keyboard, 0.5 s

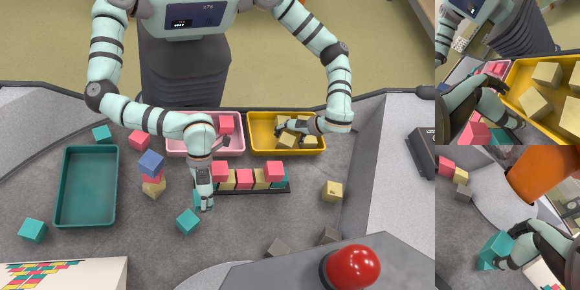R 73 871 381, 0 100 1, 17 1 -99, 45, tips 13 12 104, 18 69 105, 3 69 105. L 361 933 639, 0 100 0, 93 0 -37, 62, tips 13 -2 105, 18 -77 106, 3 -77 105. Base. Camera 1031, 11 84 53, 99 -13 0

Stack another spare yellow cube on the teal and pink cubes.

R> d113 r18 w83 e4 x15 thumb 1 5 -2 index 0 -3 -1 L> d10 f10 w19 e3
